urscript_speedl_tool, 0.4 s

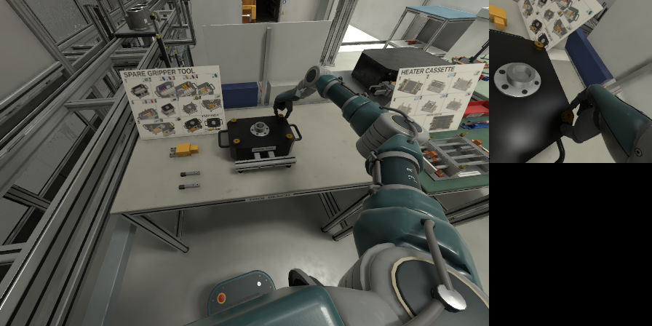R 167 465 639, -2 100 -1, -74 -1 67, 17, tips 14 23 124, 15 67 126, 6 44 73, -10 41 65, -21 40 59. Base. Head -17 52. Camera 1422, 0 79 61, 100 0 0

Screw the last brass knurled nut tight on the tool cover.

speedl(in_tool([0.000, 0.000, 0.000, 0.00, 0.00, 0.00]), a=5)
rq_move(238)
set_thumb([-0.043, 0.022, 0.000])
set_index([0.039, -0.023, 0.000])
set_middle([0.000, 0.000, 0.000])
set_ring([0.000, 0.000, 0.000])
set_little([0.000, 0.000, 0.000])
set_base([0.000, 0.000, 0.000])
set_head([0.00, 0.00])
